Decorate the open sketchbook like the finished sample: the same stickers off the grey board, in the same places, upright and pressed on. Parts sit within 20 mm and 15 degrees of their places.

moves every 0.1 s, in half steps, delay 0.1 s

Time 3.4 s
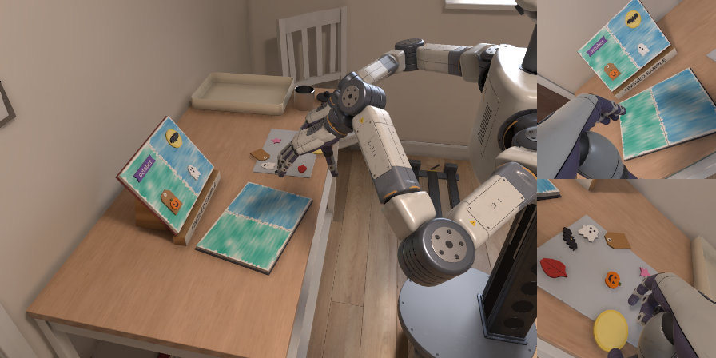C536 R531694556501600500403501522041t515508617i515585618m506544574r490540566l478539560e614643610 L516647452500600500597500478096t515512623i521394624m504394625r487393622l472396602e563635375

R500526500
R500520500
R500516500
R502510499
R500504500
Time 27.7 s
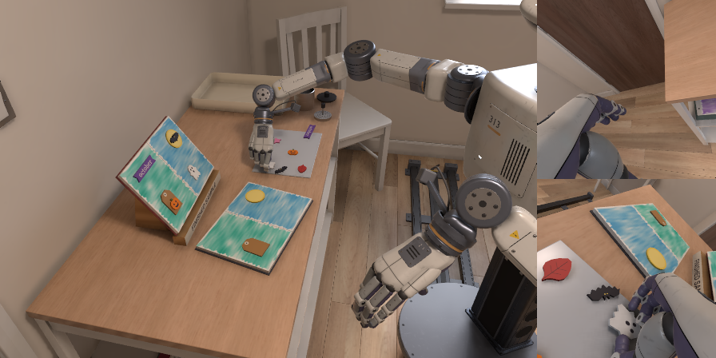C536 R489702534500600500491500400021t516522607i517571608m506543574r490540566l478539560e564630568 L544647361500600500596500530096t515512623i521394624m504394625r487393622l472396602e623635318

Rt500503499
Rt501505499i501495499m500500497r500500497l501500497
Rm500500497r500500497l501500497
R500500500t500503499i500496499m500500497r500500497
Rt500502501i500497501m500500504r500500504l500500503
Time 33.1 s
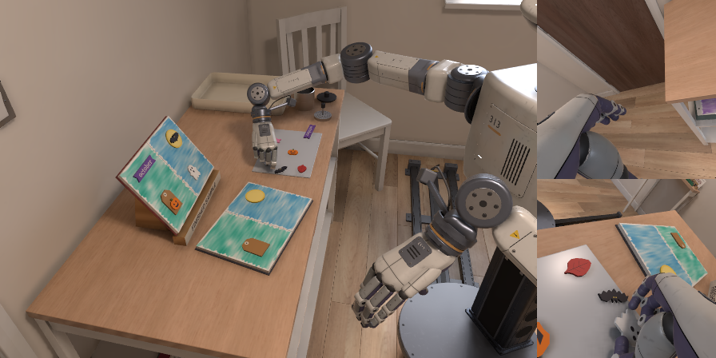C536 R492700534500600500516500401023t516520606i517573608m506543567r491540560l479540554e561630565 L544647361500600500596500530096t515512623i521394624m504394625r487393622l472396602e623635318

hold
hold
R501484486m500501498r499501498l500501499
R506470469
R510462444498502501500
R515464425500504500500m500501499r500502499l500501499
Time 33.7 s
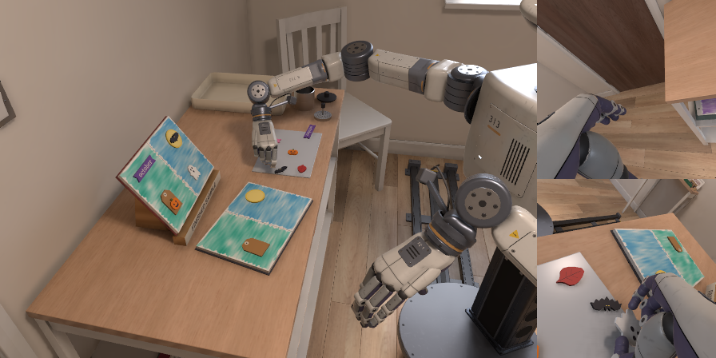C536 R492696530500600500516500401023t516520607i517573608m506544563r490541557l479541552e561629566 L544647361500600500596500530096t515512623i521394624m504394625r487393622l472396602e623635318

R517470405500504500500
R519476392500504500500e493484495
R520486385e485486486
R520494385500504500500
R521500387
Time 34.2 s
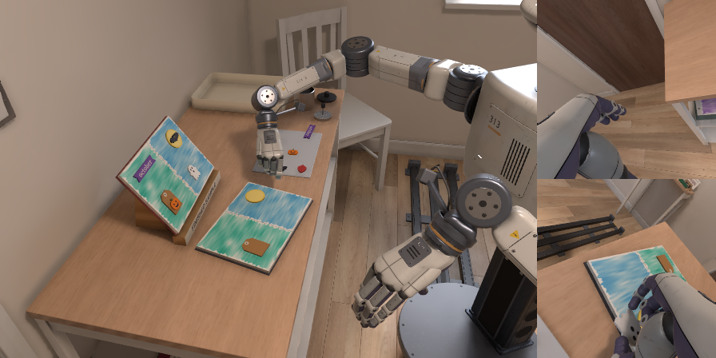C536 R497690504500600501513501401024t516520607i517573608m506545562r490543556l478542551e560625565 L544647361500600500596500530096t515512623i521394624m504394625r487393622l472396602e623635318

R521502387498504501500
R520510397498504501500
R516520411
R513530433499502498500
R509534451
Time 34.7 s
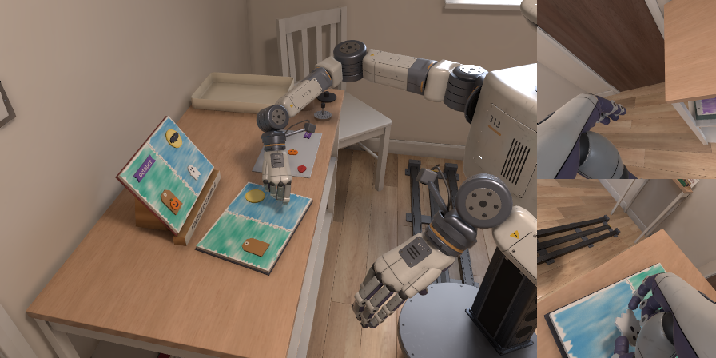C536 R501693479500600500510501400024t516520607i517573608m506545562r490543556l478542551e554625558 L544647361500600500596500530096t515512623i521394624m504394625r487393622l472396602e623635318

R506534474
R502528487
R501524497
R499518498
R500512500
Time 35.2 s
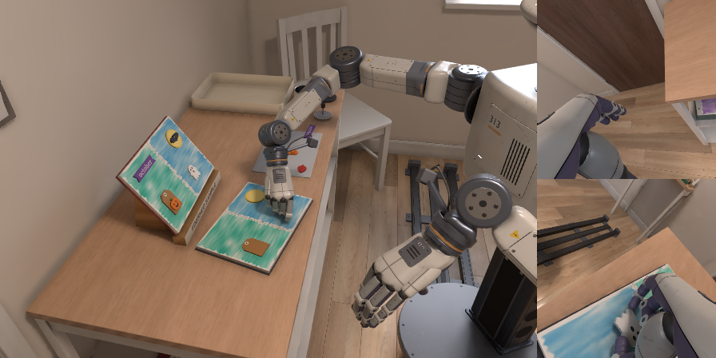C536 R502700474500600500509500400024t516520607i517573608m506545562r490543556l478542551e550628554 L544647361500600500596500530096t515512623i521394624m504394625r487393622l472396602e623635318

R500506500
hold
hold
R500500500t500502499i500497499
R500498500t501500500i500499500
R500490500t500498500i500502500
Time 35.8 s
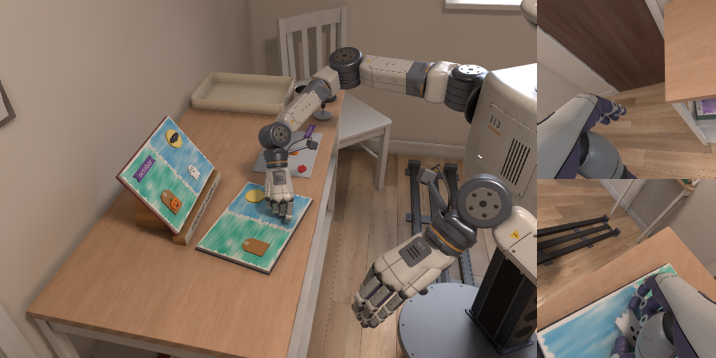C536 R502701473500600500509500400024t516520607i517573608m506545562r490543556l478542551e550629553 L544647361500600500596500530096t515512623i521394624m504394625r487393622l472396602e623635318

R498486504t499497500i500503500
R490488522t499497500m500500501r500500501l500500501
R483496539t500499500m500499505r500498504l500498504e511492515
R485504538m500498507r500499503l500499503
R490508524m500498508r500498506l501498505
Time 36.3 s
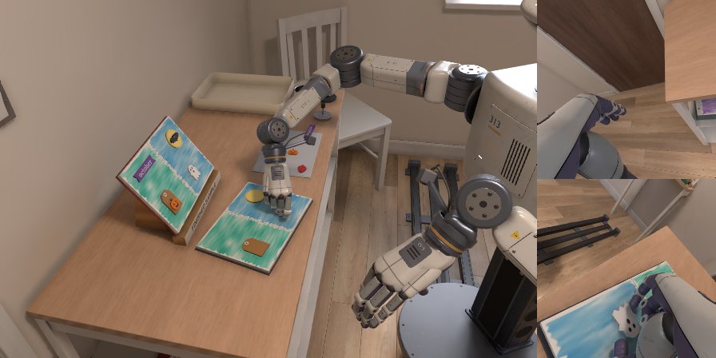C536 R501699477500600500509500400028t516517607i517575608m506545564r490542557l478541552e551628555 L544647361500600500595500530096t515512623i521394624m504394625r487393622l472396602e623635318

R498510508m500500506r500499504l500500503
R498512501m500500504r500500504l500500503
Rm500500503r500500502l500500502
Rr500500502
R501494502i499502501r500500502
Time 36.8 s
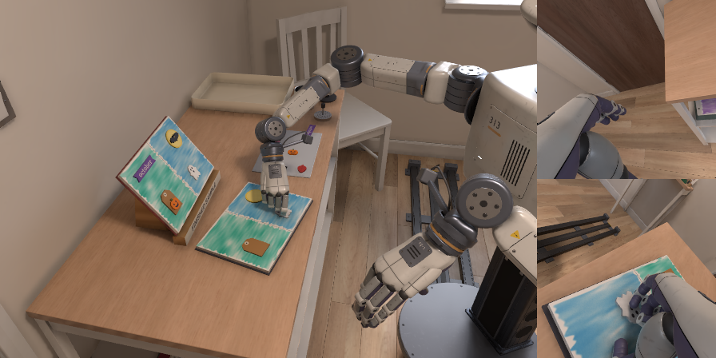C536 R499701480500600500509500400026t516518607i517575607m506543573r490541564l478540557e552628555 L544647361500600500596500530096t515512623i521394624m504394625r487393622l472396602e623636318

R501484502r500500502l501500501
R500484500
hold
Rl500499501
hold
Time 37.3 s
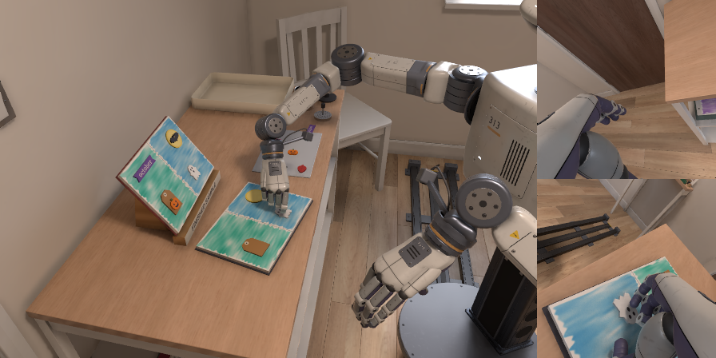C536 R500698480500600500509500400027t516518607i516577608m506543574r490541566l479540559e552628556 L544647361500600500596500530096t515512623i521394624m504394625r487393622l472396602e623636318

Ri500499500
R501492506t500506500i500495500
R505480520501494502500
R510468542501486502500i500495500
R519460565500478500500i500495500
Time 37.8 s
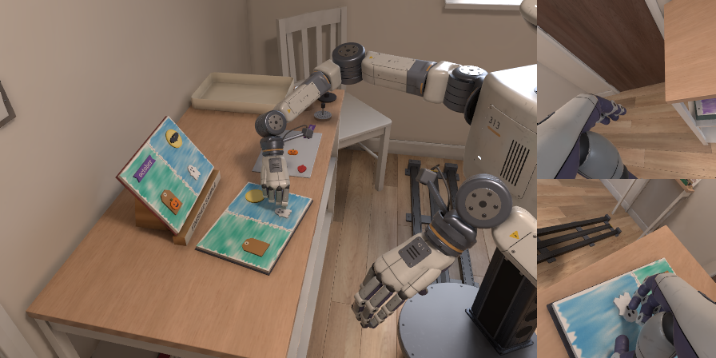C536 R500696483500600500512500401020t517522607i517572608m506543574r490541566l479539560e553627557 L544647361500600500596500530096t515512623i521394624m504394625r487393622l472396602e623636318

R524464587500472500500
R526480603500468500500t500497500i500499500
R528494610502466499500t500500499i500497499m500500499r500500499l500500499
R530502614502464499500t501503500i500499500m500501500r500499500l500501500
R530500614502462499500t500502499i500498499
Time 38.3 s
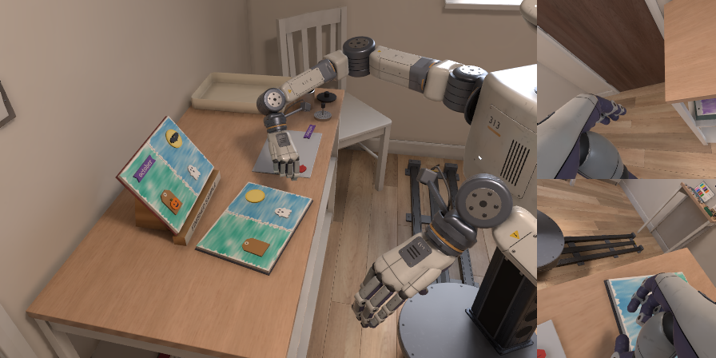C536 R506690507499600500537501407018t517523606i517567607m506543574r490541566l478539559e562626567 L544647361500600500596500530096t515512623i521394624m504394625r487393622l472396602e623636318

R531500616502462499500t501502500i500501500m500500501l500500501
R528500615502464499500t500501500e527494524
R528502615502464499500
R528502615503462498500
R530502614503462498500
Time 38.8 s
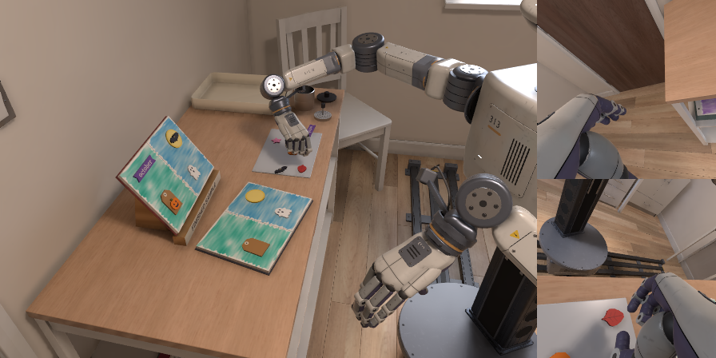C536 R514690535499600500564501423015t517526606i517568607m506543575r490540566l478539560e570625573 L544647361500600500596500530096t515512623i521394624m504394625r487393622l472396602e623635318

R531502616503462498500
R529502617502462499500
R528502615502462499500
R528500615502464499500
R528506606504466500500
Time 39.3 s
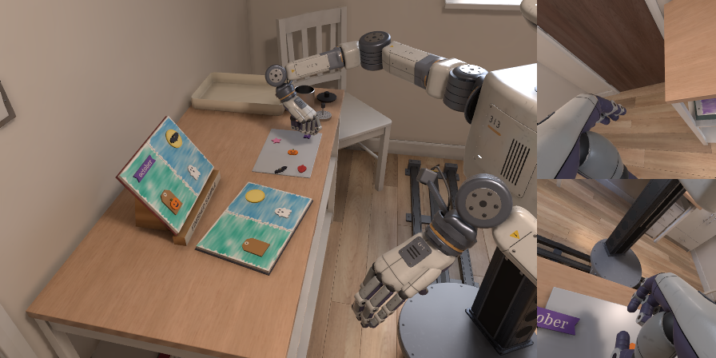C536 R522690564499600501586501449015t517526606i517568607m506543575r490540566l478539560e576626577 L544647361500600500596500530096t515512623i521394624m504394625r487393622l472396602e623635318

R524518595504470500500
R519528574504476500500
R512532550502482499500
R507524528502490499500
R502512512
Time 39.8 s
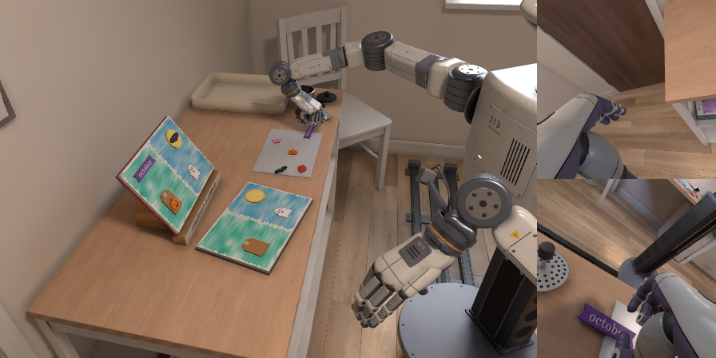C536 R527695583499600502594502467015t517526606i517568607m506543575r490540566l478539560e579627579 L544647361500600500596500530096t515512623i521394624m504394625r487393622l472396602e623635318

hold
hold
R500516500
R501530502498500501500
R501532502
R499524503
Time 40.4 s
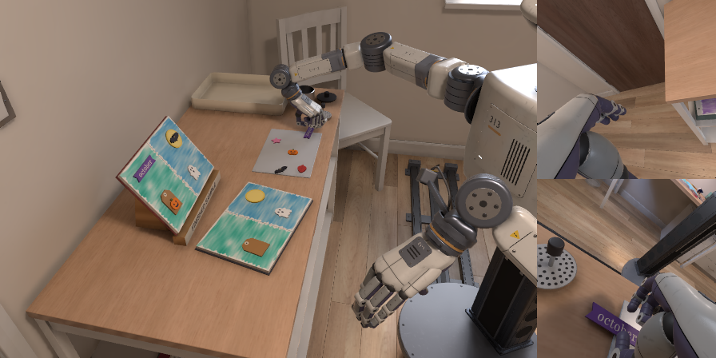C536 R527699585499600502595501469015t517526606i517568607m506543575r490540566l478539560e578628578 L544647361500600500596500530096t515512623i521394624m504394625r487393622l472396602e623635318

R500518500
R500516500
R500510500
hold
hold
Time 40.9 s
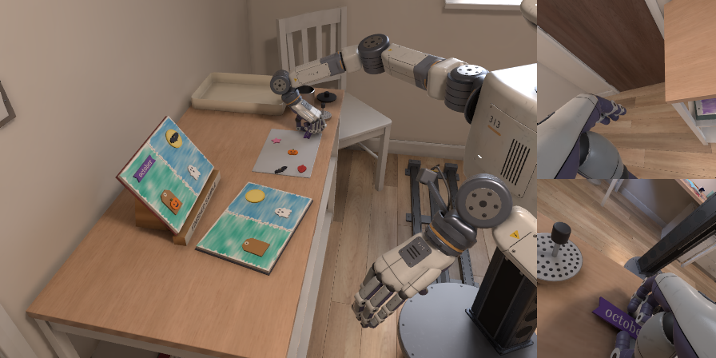C536 R527704585499600501595502469015t517526606i517568607m506543575r490540566l478539560e577629578 L544647361500600500596500530096t515512623i521394624m504394625r487393622l472396602e623635318

Rt500505500i500496501
hold
Ri500496501
Rt500498500i500495500
hold
Ri500495500
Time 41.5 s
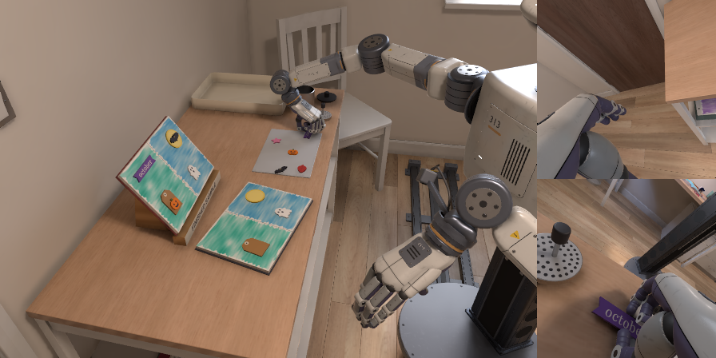C536 R527703585499600502595502469009t517529607i518563608m506543575r490540566l478539560e577629578 L544647361500600500596500530096t515512623i521394624m504394625r487393622l472396602e623635318

Rt500501499i500499499m500500499l501500499
Rt500504499i500498499m500500497r500501498l501500498
R498498501r500500497l501500497
R500488500t501504499i501497499m500500497r500500497
R500482500t501504498i501494498m500500497r500500497l500500497
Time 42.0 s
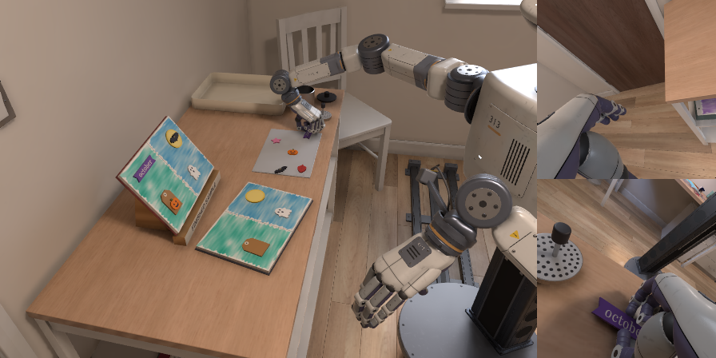C536 R527703585499600502595502469009t517529607i518562608m506543572r490540564l479539558e577629578 L544647361500600500596500530096t515512623i521394624m504394625r487393622l472396602e623635318

R502482499t500504498m500500497r500500497
R500488500m500500497r500500497l501501498
R500494500m500500497r500500497l501501498
hold
Rm500500497r500501497l500500498
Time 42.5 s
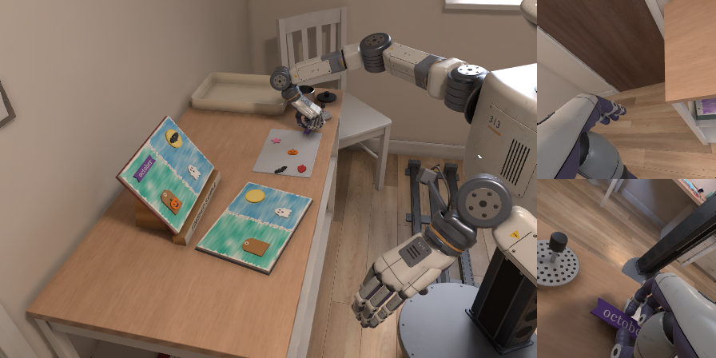C536 R527700585499600502595502469008t518529607i518562608m506543567r491540559l479540554e578628578 L544647361500600500596500530096t515512623i521394624m504394625r487393622l472396602e623635318

hold
R499498498500498500500
R493484488500492500500m500501498r499501499l500501499
R485470474500482500500
R474464450500466500500e480486489 Le498500501
R463466431501454497500m500501499r500501499l500501499
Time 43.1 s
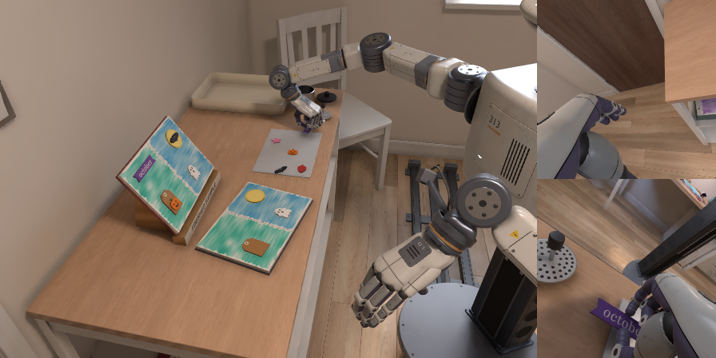C536 R526697582498600501597502474009t518529607i518562608m506544564r490541557l479541552e577627578 L544647361500600500596500530096t515512623i521394624m504394625r487393622l472396602e623635318

R452468412501442497500
R447476403502434499500
R446486397500430500500
R446494397499430498500
R446500397499430498500e437484441 Le500502500
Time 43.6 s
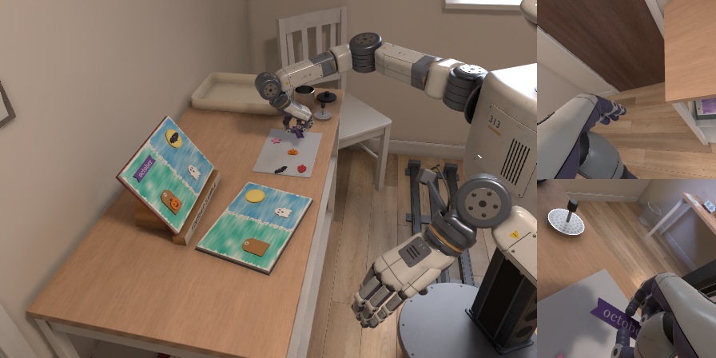C536 R514690561499600501597501524009t518529607i518562608m506545563r490542556l478542551e566625571 L544647361500600500596500530096t515512623i521394624m504394625r487393622l472396602e623635318

R445502398500430500500e438474436
R445500398500430500500
R446498397500430500500
R446500397500430500500
R445500395500430500500
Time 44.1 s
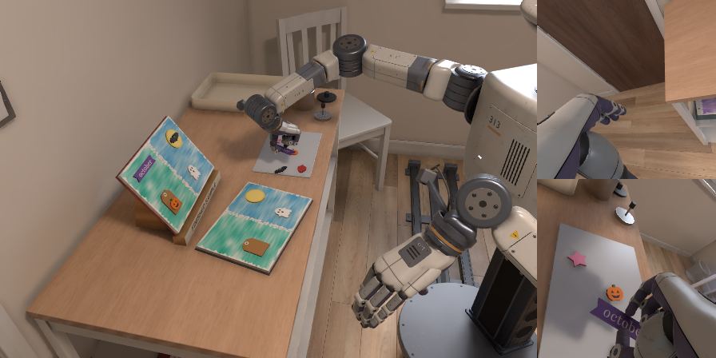C536 R502690538499600501570500572009t518529607i518562608m506545563r490542556l478542551e551621555 L544647361500600500596500530096t515512623i521394624m504394625r487393622l472396602e623636318

R446500397500430500500
R445500398500430500500
R445500398500430500500
R445500398500430500500
R447500399500430500500
